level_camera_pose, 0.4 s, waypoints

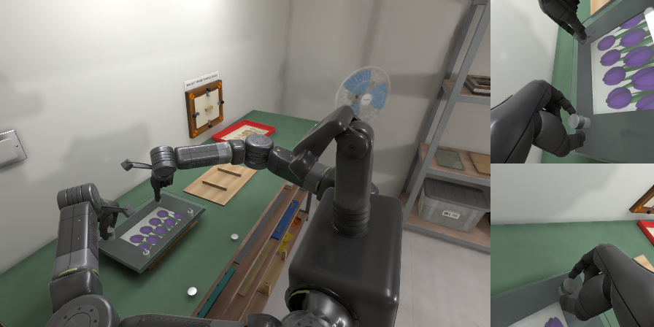R -307 574 765, -16 99 -4, -27 0 96, 17, tips 14 25 124, 15 68 125, 6 44 64, -10 42 57, -22 41 51. L -399 574 586, -21 98 0, 1 0 -100, 17, tips 15 -25 124, 15 -69 126, 7 -44 65, -10 -42 57, -22 -41 52. Base. Camera 652, 1 50 87, 100 -1 0
R423644441484599496473500596017t500500500i500500500m500500500r500500500l500500500 L400644396479598500501500400017t500500500i500500500m500500500r500500500l500500500 B500500500

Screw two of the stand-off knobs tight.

R423644441501600501411500546018i500501500m500499506r500499504l501497505 L400644397496600496574501432018t500501500i500499500m500501507r500502508l500501506
